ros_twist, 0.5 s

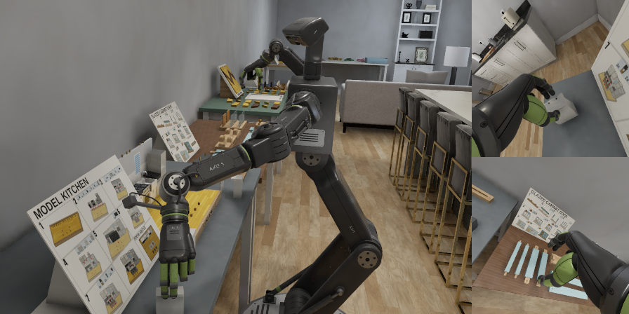R 300 -497 318, 1 -1 -100, 98 -17 1, 68, tips 15 5 125, 24 88 126, 6 88 125, -10 40 66, -22 39 59. L 297 840 44, -2 5 -100, 31 -95 -5, 34, tips 15 -22 124, 24 -72 125, 6 -72 125, -10 -40 66, -22 -39 60. Base. Camera 32 1686 598, 14 -95 -28, -99 -16 4

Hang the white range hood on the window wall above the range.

right_twist: {linear: {x: 0.000, y: -0.001, z: 0.000}, angular: {x: 0.00, y: 0.00, z: 0.00}}
right_gripper: {position: 0.068}
right_thumb: {thumb_x: 0.000, thumb_y: 0.000, thumb_z: 0.000}
right_index: {index_x: 0.000, index_y: 0.000, index_z: 0.000}
right_middle: {middle_x: 0.000, middle_y: 0.000, middle_z: 0.000}
right_ring: {ring_x: 0.000, ring_y: 0.000, ring_z: 0.000}
right_little: {little_x: 0.000, little_y: 0.000, little_z: 0.000}
left_twist: {linear: {x: 0.000, y: 0.000, z: -0.013}, angular: {x: 0.00, y: 0.00, z: 0.00}}
left_gripper: {position: 0.027}
left_thumb: {thumb_x: 0.000, thumb_y: -0.010, thumb_z: -0.001}
left_index: {index_x: 0.000, index_y: 0.004, index_z: 0.000}
left_middle: {middle_x: 0.000, middle_y: 0.006, middle_z: 0.000}
left_ring: {ring_x: 0.000, ring_y: 0.000, ring_z: 0.000}
left_little: {little_x: 0.000, little_y: 0.000, little_z: 0.000}
cmd_vel: {linear: {x: 0.000, y: 0.000}, angular: {z: 0.000}}
